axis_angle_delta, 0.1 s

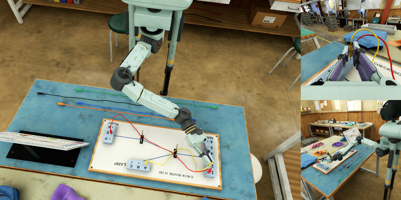R 855 368 887, 80 58 -14, 58 -81 -1, 10. Base. Camera 1247 90 1860, -58 -3 -82, -14 99 5

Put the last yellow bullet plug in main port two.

position: 0.0 0.0 -0.6; rotation: -0.44 0.90 0.03 0.5; gripper: 0.0
